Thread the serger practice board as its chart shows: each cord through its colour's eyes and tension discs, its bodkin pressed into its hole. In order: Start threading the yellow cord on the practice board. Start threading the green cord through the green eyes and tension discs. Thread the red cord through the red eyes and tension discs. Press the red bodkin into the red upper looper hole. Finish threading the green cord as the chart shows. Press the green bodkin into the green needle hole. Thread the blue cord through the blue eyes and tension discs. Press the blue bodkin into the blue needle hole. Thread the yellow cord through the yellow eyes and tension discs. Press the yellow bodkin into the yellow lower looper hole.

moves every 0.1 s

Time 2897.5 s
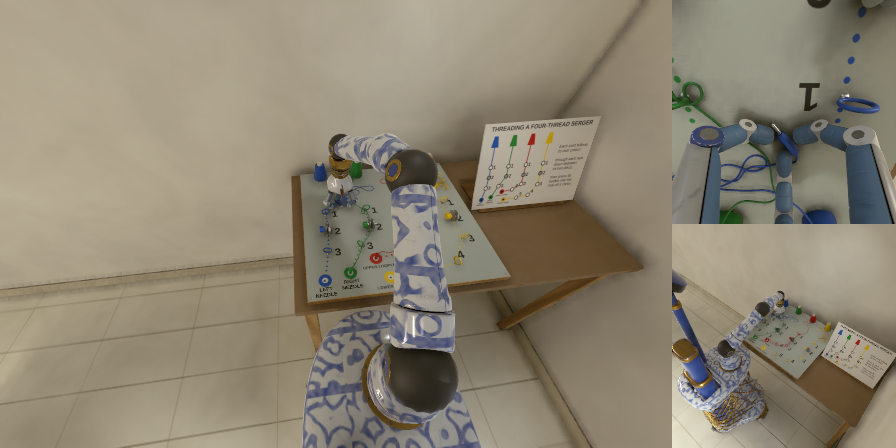C551 R504671407500600500407500538025t500479633i517510633m482510633e535578338 E494551

Rm500500499
Rt500499501m501500500
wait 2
R500498500
R500496500t500499501
R500494500t500501500i499500500
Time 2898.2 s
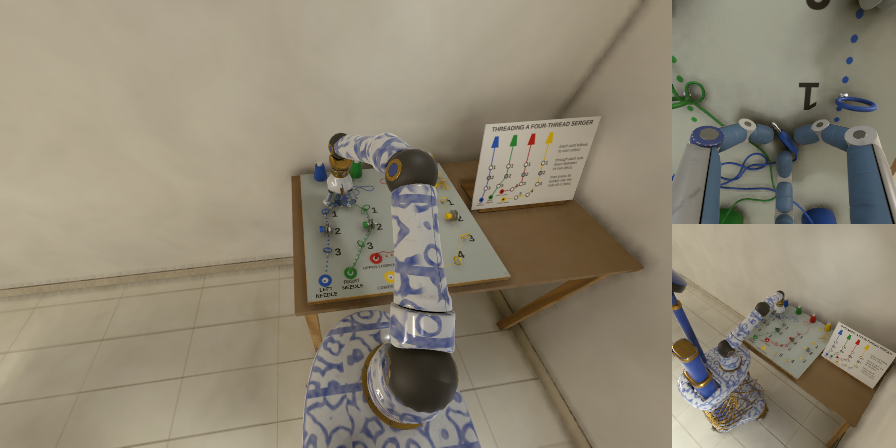C551 R504670406500600500407500538026t500479634i518511633m483510633e535578338 E494551

R500493499t500501499
R500493500i499499500
R500494500
hold
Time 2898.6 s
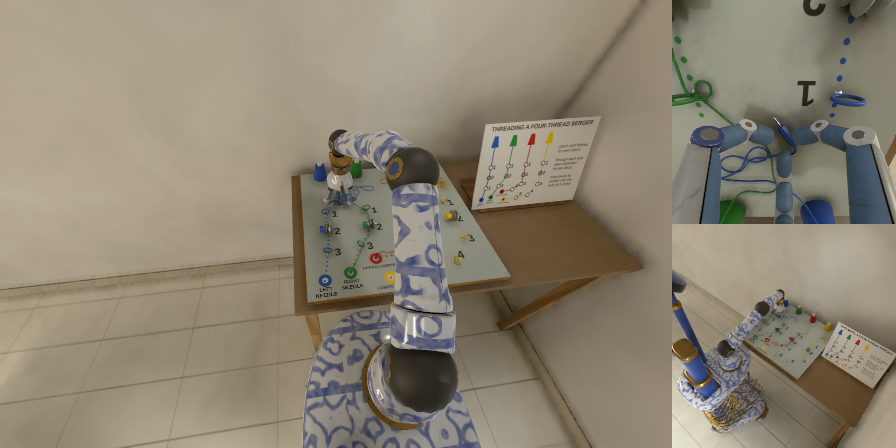C551 R504668406500600500407500538024t500480633i517510633m483510633e535577337 E494551

hold
hold
R500498500500507500500t500505500i496498500m504497500
R501496499500515500500
R501496498500518501500i496498500m504497500
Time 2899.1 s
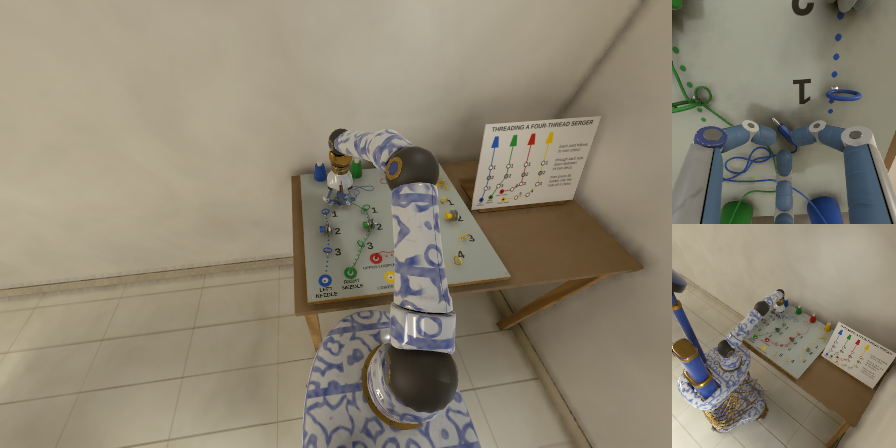C551 R504667406500600500412500548018t500483633i515509633m485509633e535576337 E494551

R501496499500518501500t500501499i497498498m503498498
R501497499500518500500t500501499i497498498m503498498
R501498499500519500500t500500499i499499499m501499499
R501499499500519501500t500501499i498499499m502499499
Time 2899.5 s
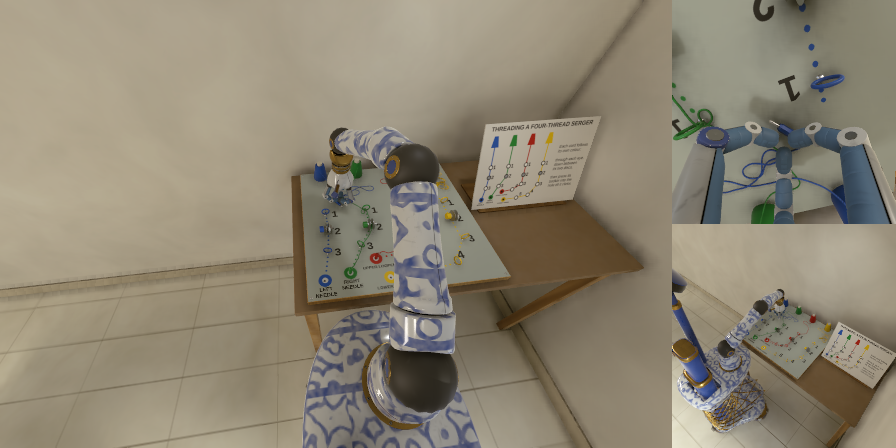C551 R504666406499600501429499570012t500485632i512507631m489506631e534574336 E494551

R501499499500518501500t500501500
R500498499500518501500
R501498498500519500500t500500501i502501501m498501501
R501499498500518500500m498501502
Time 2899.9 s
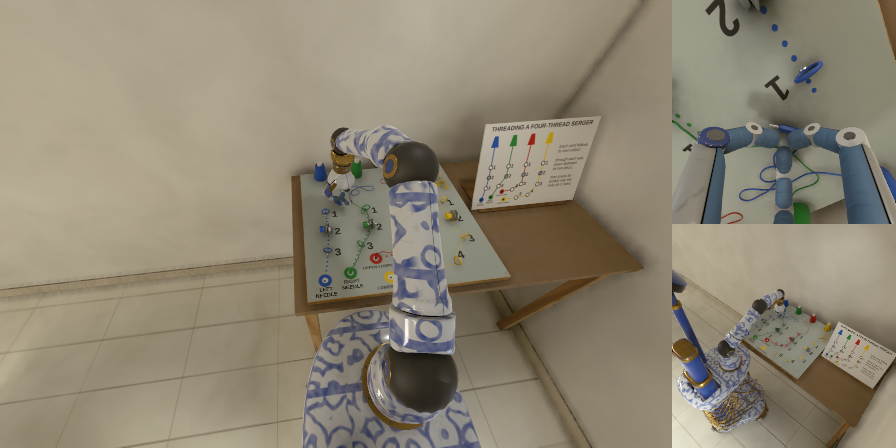C551 R505665405499600501452498588010t500486632i511506631m489506631e533572334 E494551

R501499499500518501500
R501499499500518501500
R501499499500518501500i500500501
R501499499500519501500
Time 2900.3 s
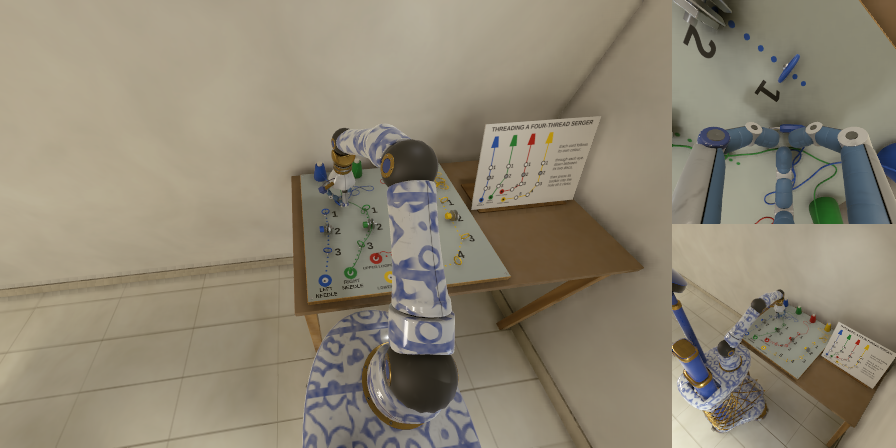C551 R505665405498600502478498597013t500485632i513507632m488507633e531570333 E494551

R501499499500519501500
R501499499500518501500
R501499499500518501500
R501499498500518501500e500497498
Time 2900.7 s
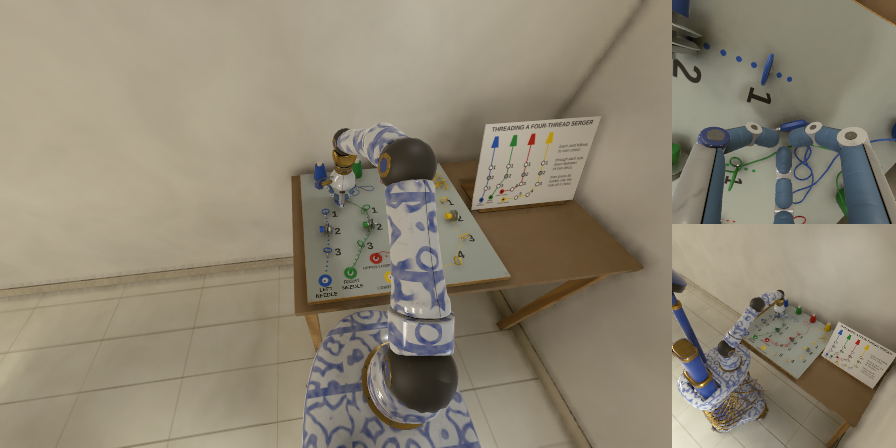C551 R505665404497600503506497600013t500485632i512507633m488507633e530569332 E494551

R501499498500518500500
R501499499499518501500
R501499499499518501500
R501499499500519501500
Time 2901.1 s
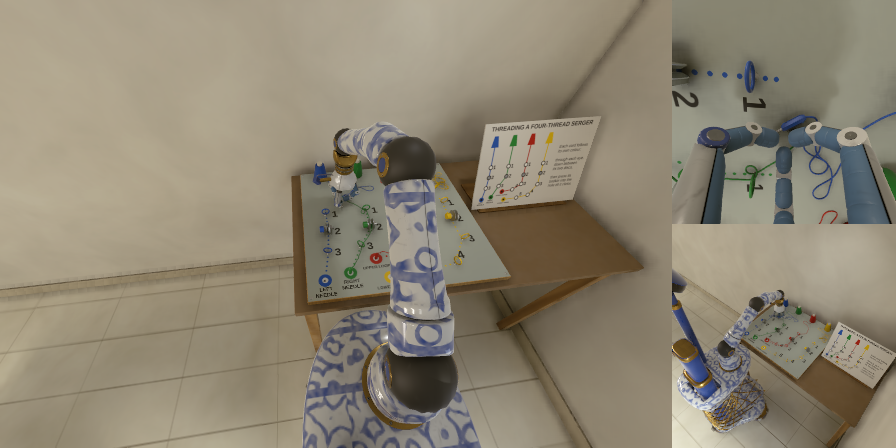C551 R506664404497600503534498594013t500485632i512507633m488507633e529568331 E494551

R501499499500519501500
R501500499500518501500
R501500499500518501500
R501499498499518501500
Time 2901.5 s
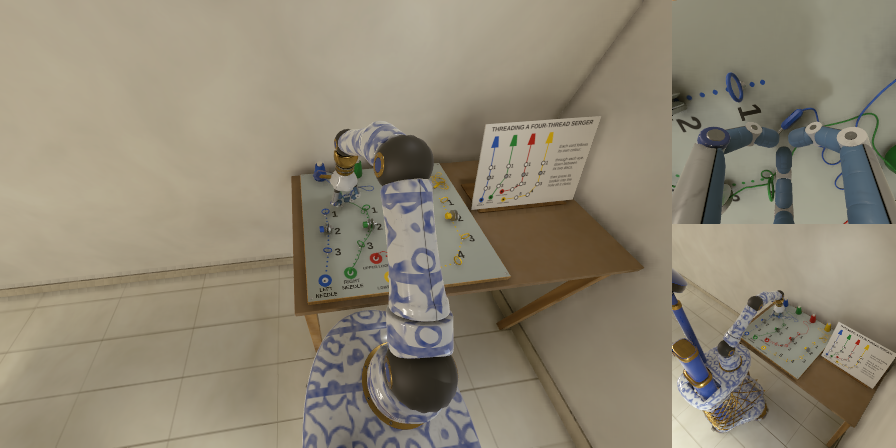C551 R506664403496600504559499581013t500485632i512507633m488507633e527566330 E494551

R501499498499518501500
R501499499500518501500
R501499499500518501500
R501499499500518501500
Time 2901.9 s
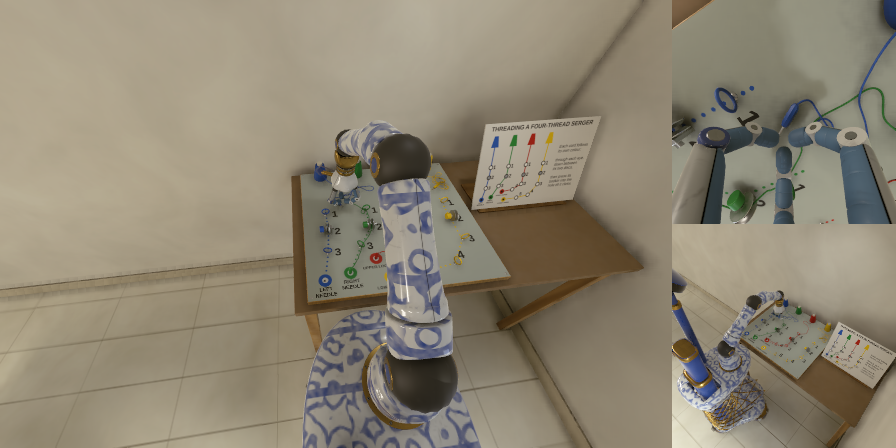C551 R507664403496600505579500561013t500485632i512507633m488507633e526565329 E494551

R501500499499518501500
R501500499499519501500
R501500499500519501500
R501499498500518502500
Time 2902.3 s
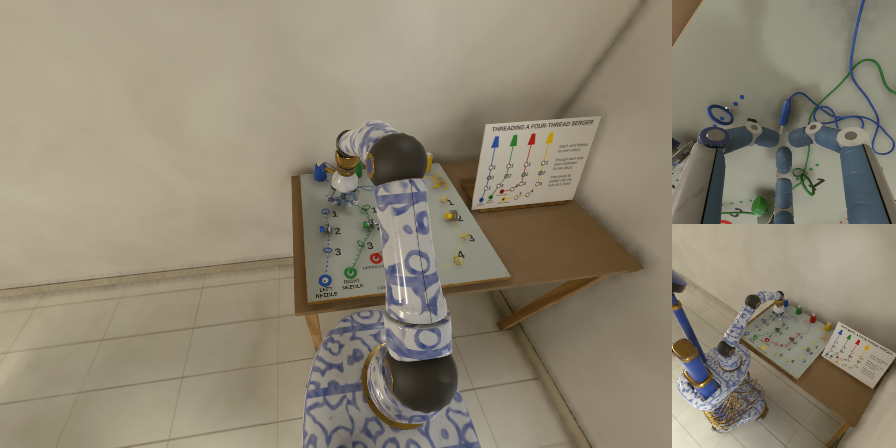C551 R507664402496600505593502536013t500485632i512507633m488507633e524564328 E494551

R500499498499517502500
R500499500499510501500
R500500500500503500500
R501500500
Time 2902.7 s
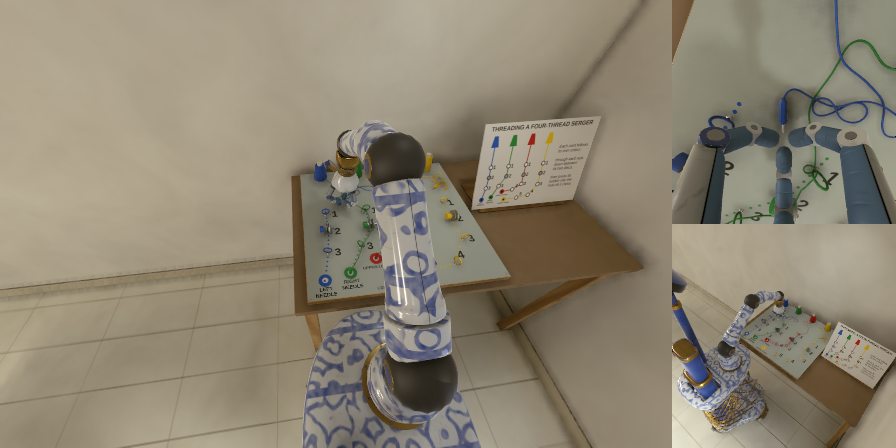C551 R507664402495600505598504521013t500485632i512507633m488507633e523564328 E494551

hold
hold
hold
R500503499500501500500
R501507497500502500500
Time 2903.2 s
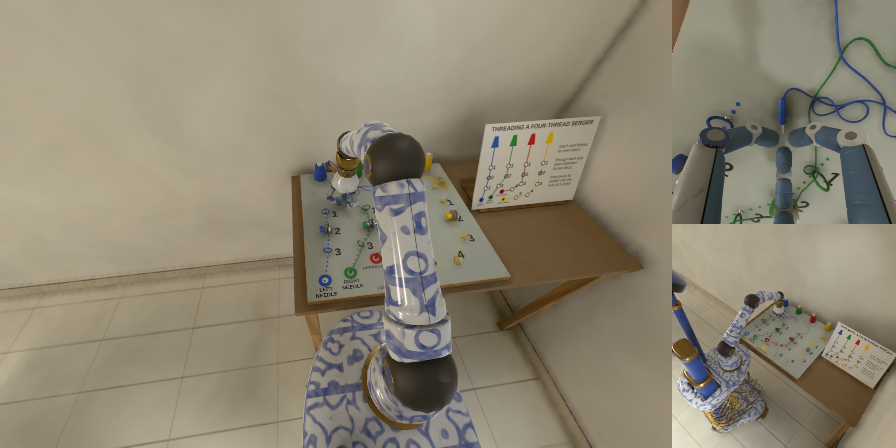C551 R507665402495600505598504520013t500485632i512507633m488507633e523564328 E494551

R501510497
R501510498
R501509499
R500508499
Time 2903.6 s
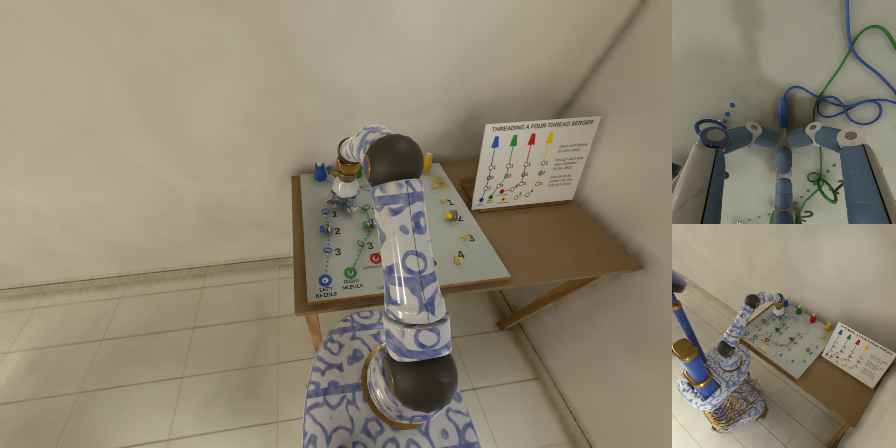C551 R508669401495600505598504519013t500485632i512507633m488507633e523565329 E494551

R500506499
R500504499
R500502500
R500501500
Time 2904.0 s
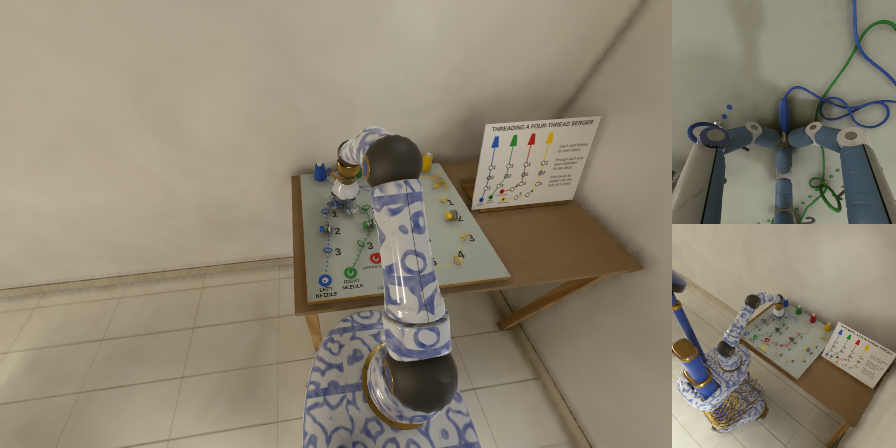C551 R508671401495600505598504519013t500485632i512507633m488507633e523566329 E494551

hold
hold
hold
R500501500
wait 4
R500501500
hold
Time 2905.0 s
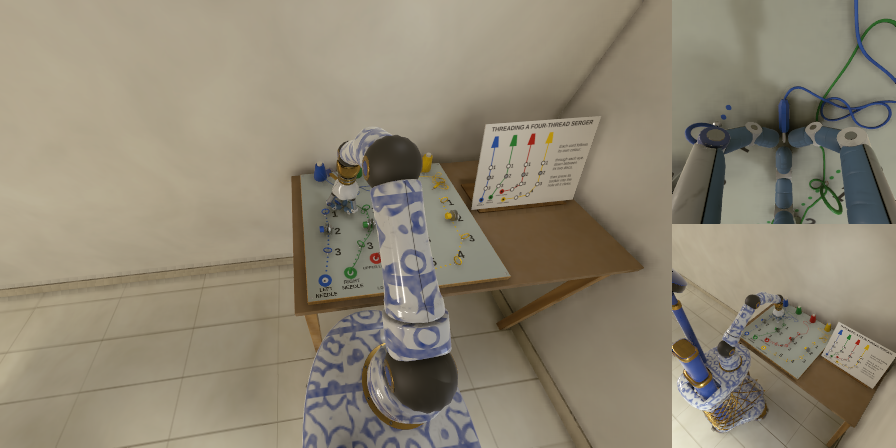C551 R508671401495600505598504519013t500485632i512507633m488507632e523566330 E494551

Rm499501500
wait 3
R501499500
R501498499m499501501
Rm500500501
hold
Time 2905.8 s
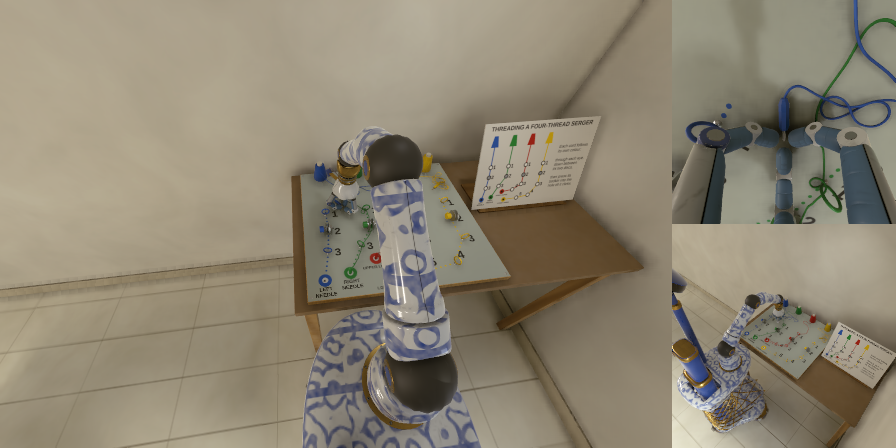C551 R508671401495600505598504519013t500485632i512507633m487508633e523566329 E494551

hold
Rt500502501i497499500m503498500
Rt500505501i495497500m505497500
Rt500505500
Rt500505500i495497500m505497500
Rt500505500i495497500m505497500
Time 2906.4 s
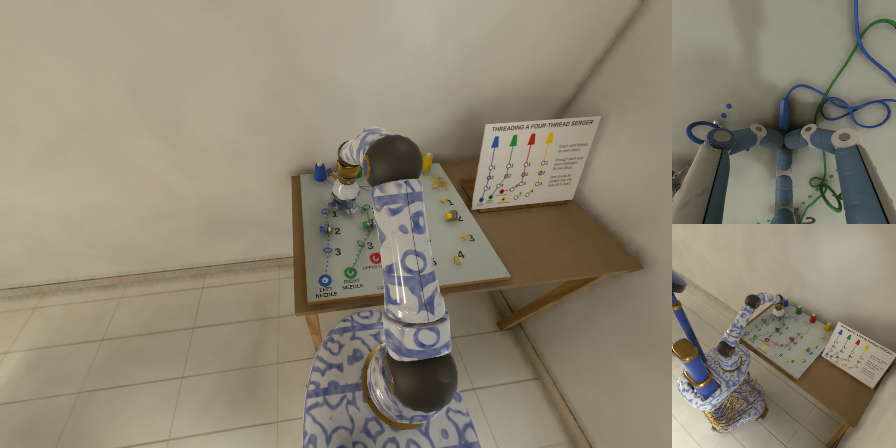C551 R508671401495600505598504519003t500491633i508504633m492505633e523566329 E494551

Rt500505500i500500499
Rt500502498i497498497m502499497
Rt500501497i496498496m503498496
Rt500503497i494496496m505497496
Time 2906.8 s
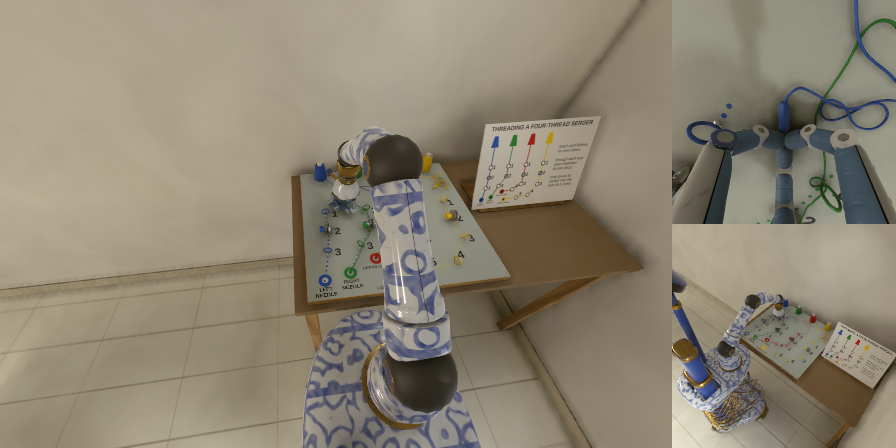C551 R508671401495600505598504519000t500492633i507504633m494504633e523566329 E494551

Ri494496497
hold
Rt500504498
hold
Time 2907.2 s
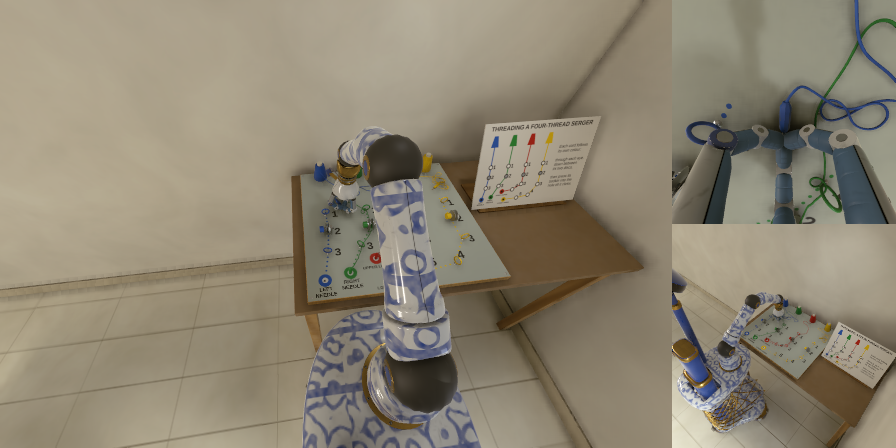C551 R508671401495600505598504519000t500492633i507504634m494504633e523566329 E494551

hold
R500497500
R500495500
R500495500
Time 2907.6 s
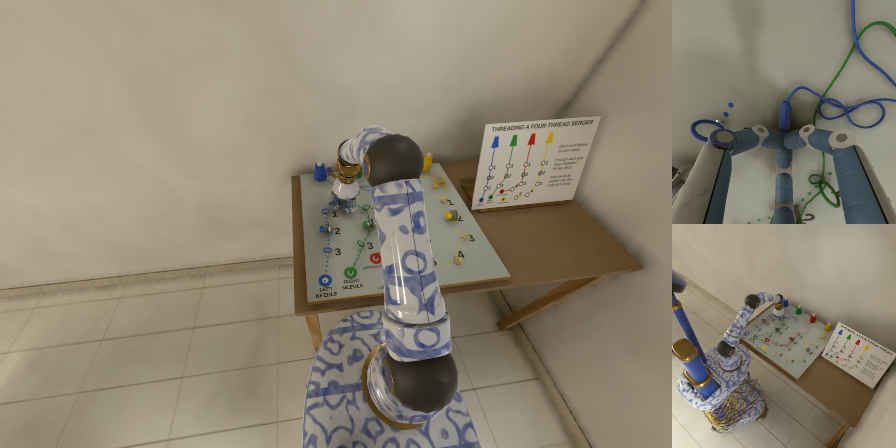C551 R508670401495600505598504519000t500492633i507504634m494504633e523565329 E494551

R500495500
R500494500
R500494500
hold
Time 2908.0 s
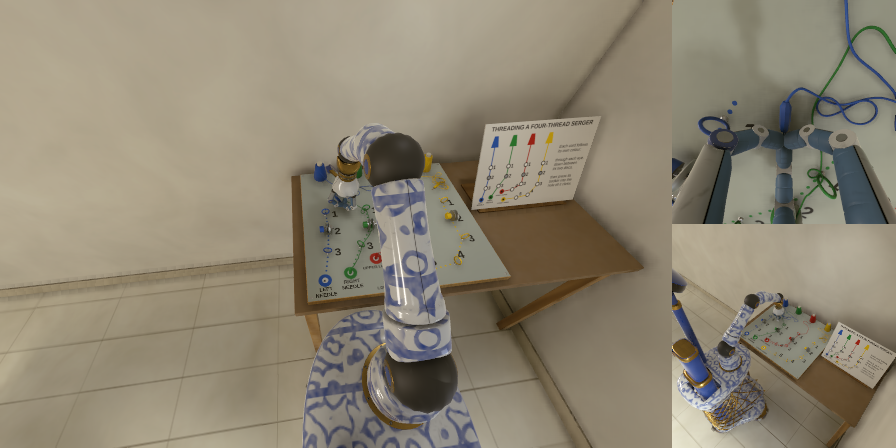C551 R508667401495600505598504519000t500492633i507504634m494504633e523564328 E494551

hold
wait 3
R499497500500495499500
R498494501500489499500e505499500
R497494502501486499500
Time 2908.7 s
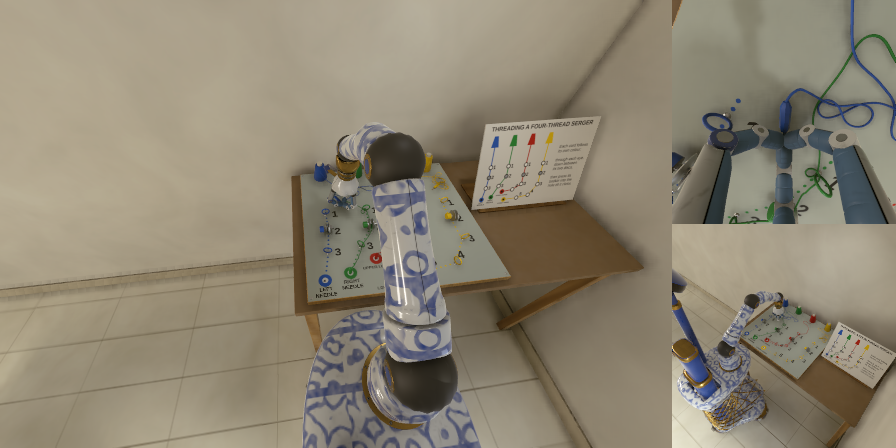C551 R507666401496600505596503527000t500492633i507504634m494504633e524564328 E494551

R497496503501485499500
R496497502500484499500t500503498i495495496
R497497501500484499500
R497498502500485499500
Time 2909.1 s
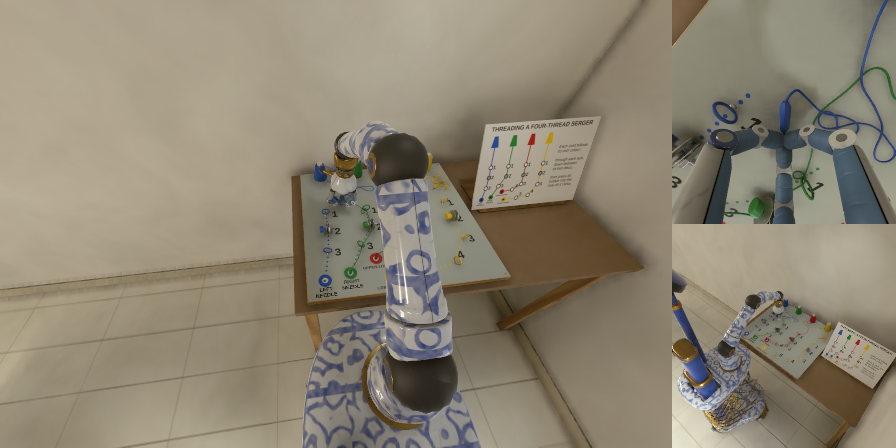C551 R506665402496600505587501549000t500492633i507504634m494503633e525565329 E494551

R496498502500485499500
R496498502500484499500
R496498502501484499500
R497498502501484500500
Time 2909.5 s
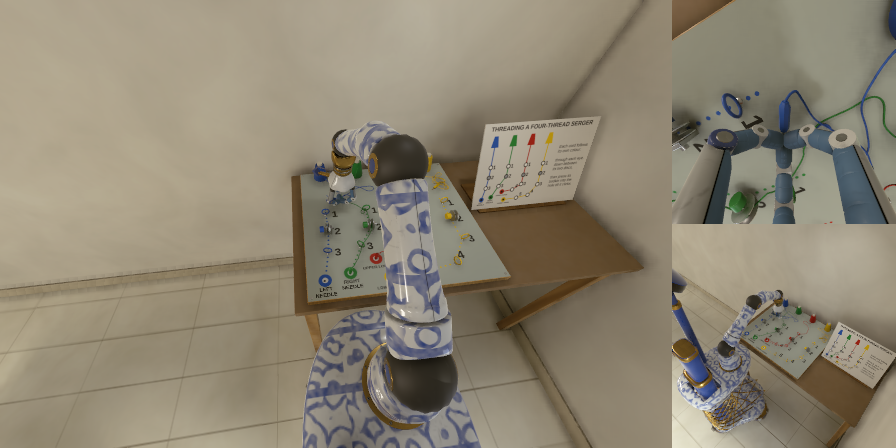C551 R504664403497600504573500568000t500492633i507504634m494503633e525566330 E494551

R497498502500484500500
R497498502500485499500
R496499502501485499500
R496499502501484499500
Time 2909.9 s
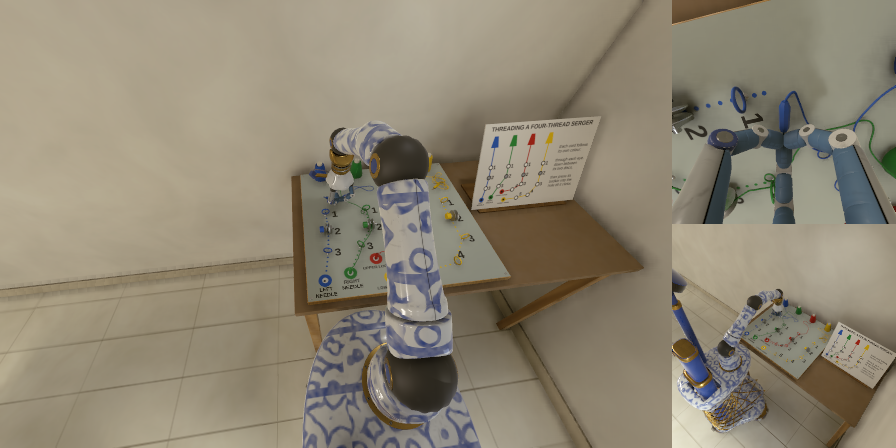C551 R503663404497600504555499584000t500492633i507504634m494503633e526567331 E494551

R497499502500484499500
R497498502500484499500
R496498502500484499500
R496499501500484499500
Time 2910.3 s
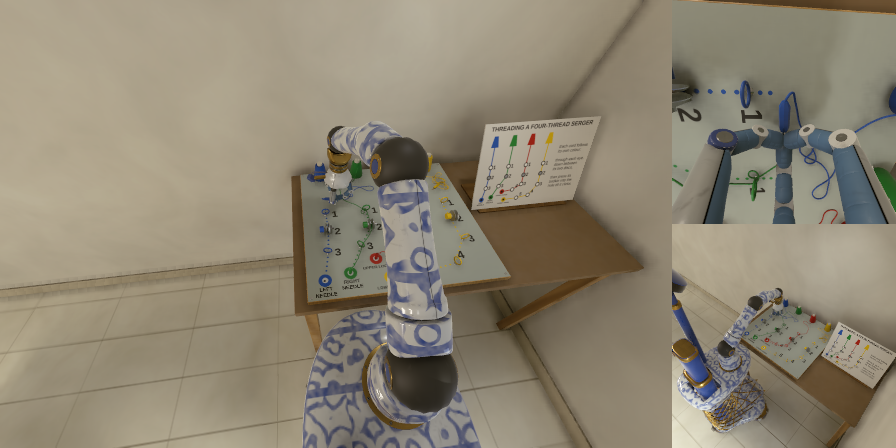C551 R501663405497600503533498595000t500492633i507504634m494503633e526568332 E494551

R496499502500485499500
R497499502500485500500
R497499502500484500500
R497498502500484499500
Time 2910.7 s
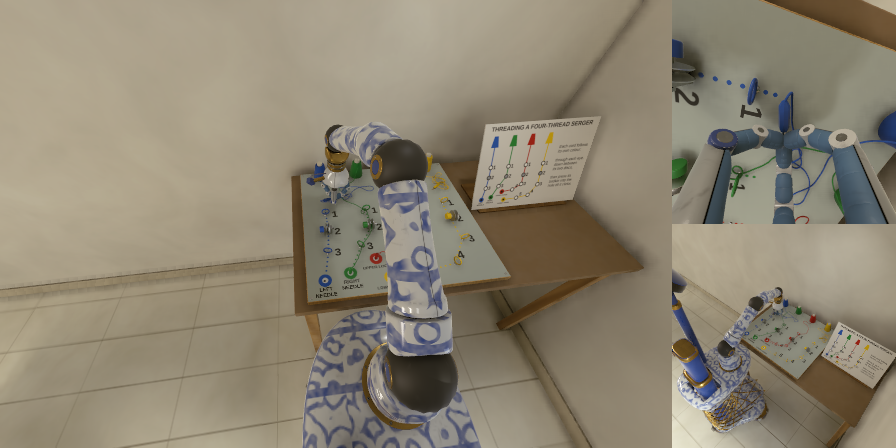C551 R500663405497600502509498600000t500492633i507504634m494503633e527570333 E494551

R496498502501485499500
R496499502500484499500
R497499502500484499500
R496500502500485500500
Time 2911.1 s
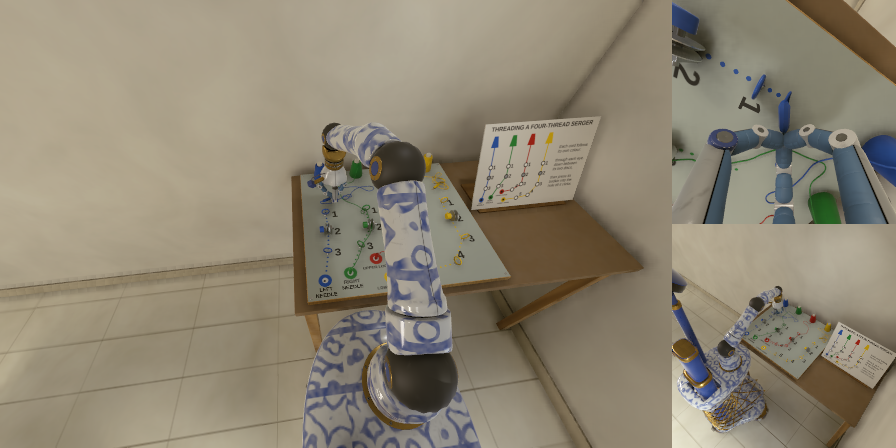C551 R498662406498600502485498599000t500492633i507504634m494503633e527572334 E494551

R496499502500484500500
R496499502500484499500
R496499502500485499500
R496499502500484500500
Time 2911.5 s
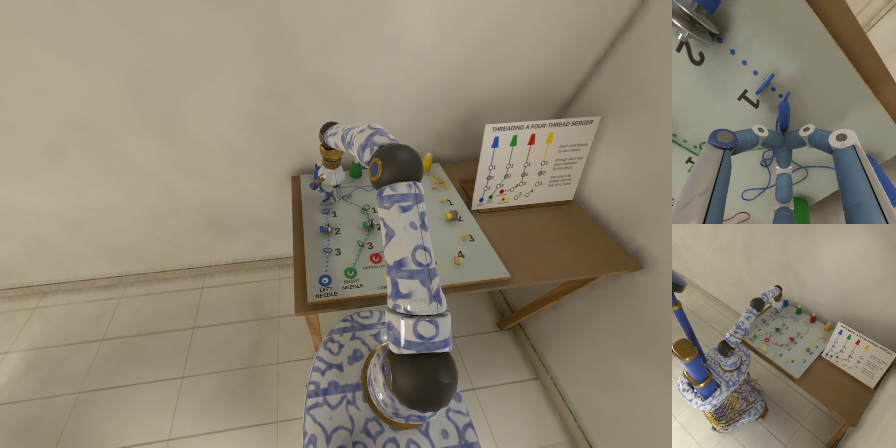C551 R496662407499600501462498592000t500492633i507504634m494503633e527574335 E494551

R496499503500484500500
R496499502500485500500e503506504
R496499502500484499500
R497500502500484499500
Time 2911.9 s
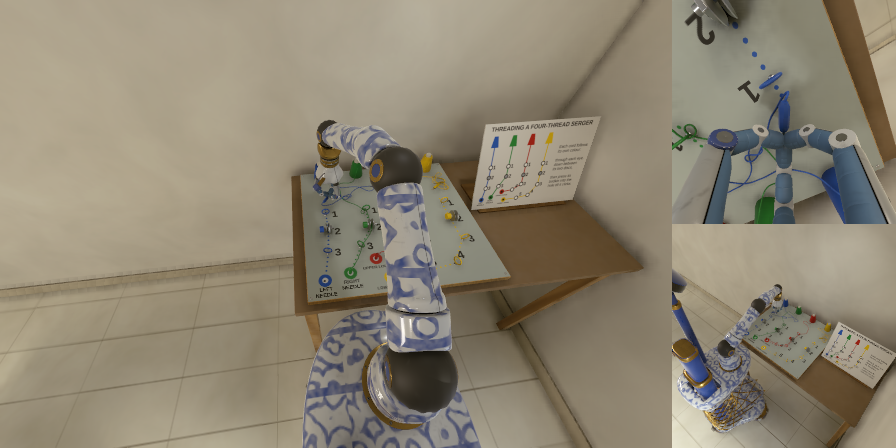C551 R495661408499600500440499580000t500492633i507504634m494503633e527576337 E494551

R495500503500485500500
R495499502500484500500
R496499502500484500500
R496499503500485500500
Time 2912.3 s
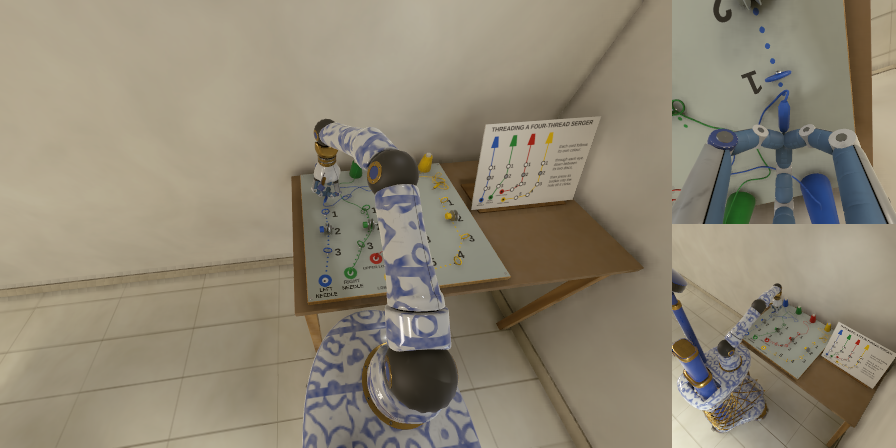C551 R493661409499600500423499563000t500492633i507504634m494503633e526579338 E494551

R495500503500484499500
R494500503500484499500
R494499503500485500500
R494500503500490500500
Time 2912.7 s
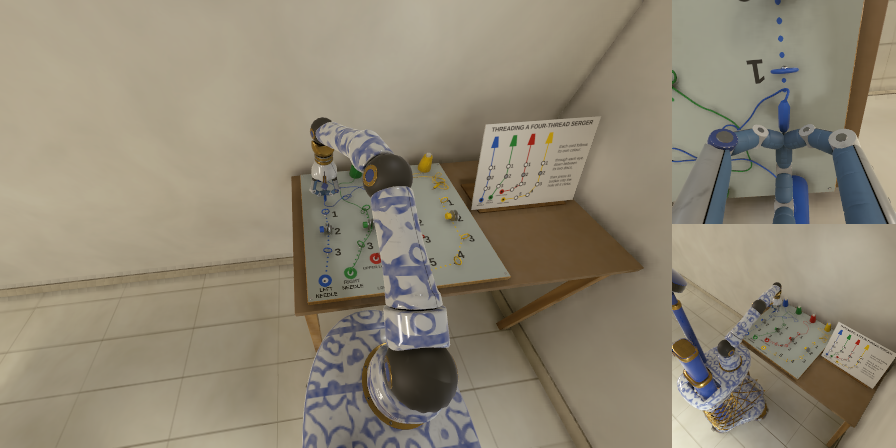C551 R490661411500600499410500543000t500492633i507504634m494503633e525582339 E494551

R495501503500494500500
R497501502
hold
hold
hold
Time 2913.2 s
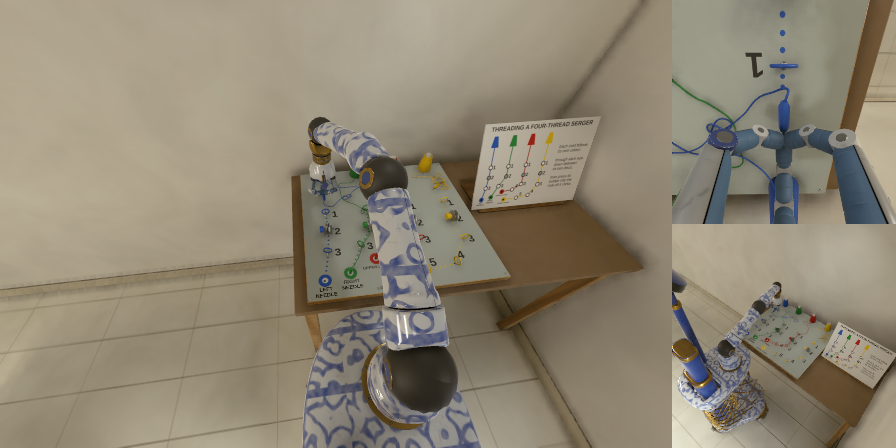C551 R489662412500600499408500538000t500492633i507504634m494503633e523584340 E494551

hold
hold
R500499499504500500500
R500500499508500501500
R500499498510500502500
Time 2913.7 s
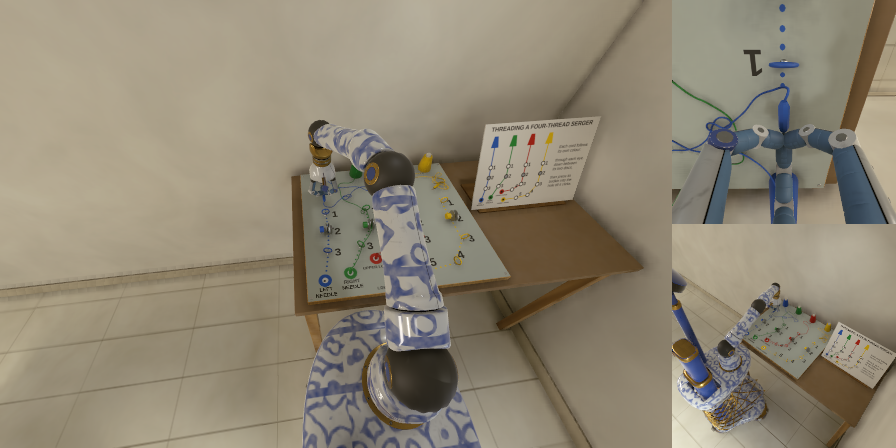C551 R489662412499600507408496538000t500492633i507503634m494503633e525580338 E494551

R500500498510500502500
R500500498510500501500
R500500498509500501500
R500500498509500502500
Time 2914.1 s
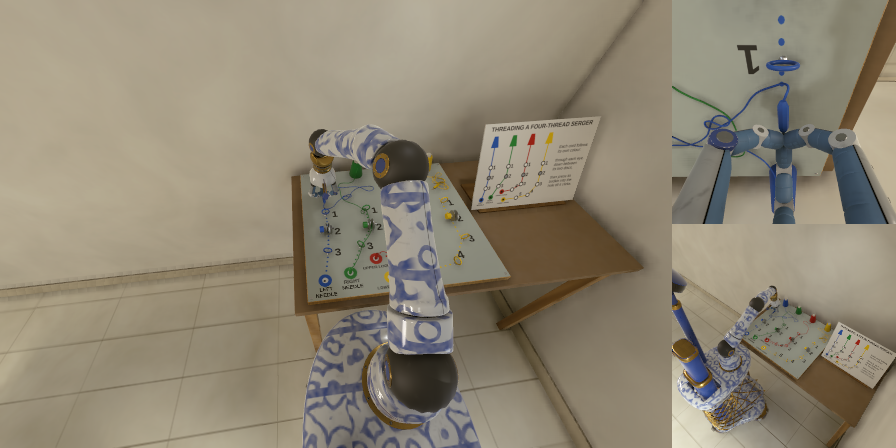C551 R489662411497598521408489537000t500492633i507503634m494503633e528571333 E494551

R500500498510500502500
R500500498510500501500
R500500498508500501500
R500500499505500501500
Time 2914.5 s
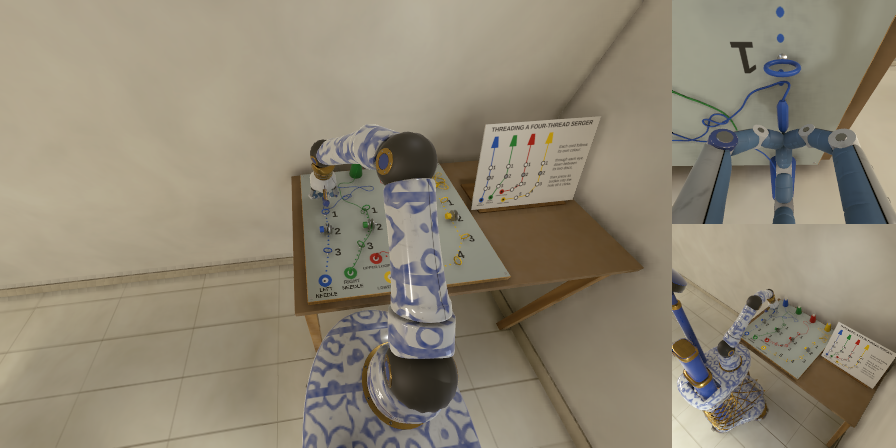C551 R489662411495594534408482535000t500492633i507503634m494503633e528564329 E494551

hold
Ri494498497
Rt500504497
hold
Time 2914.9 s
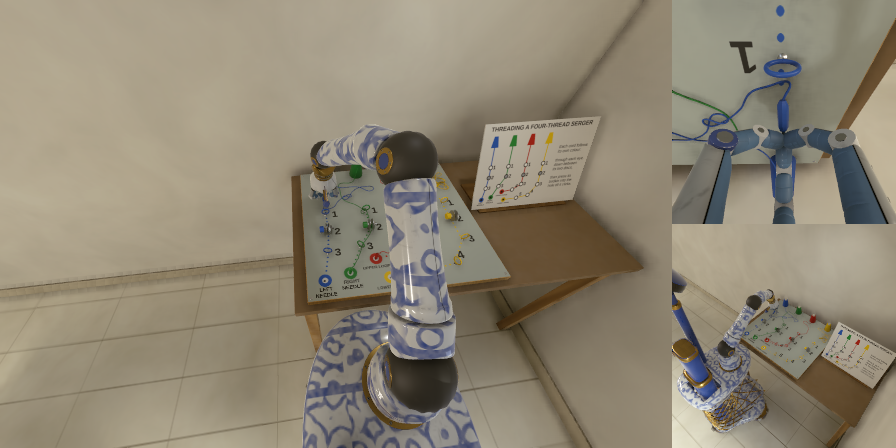C551 R489662411495594535408482535000t500492633i507503634m494503633e528563328 E494551

hold
hold
hold
hold
R500500499499501500500
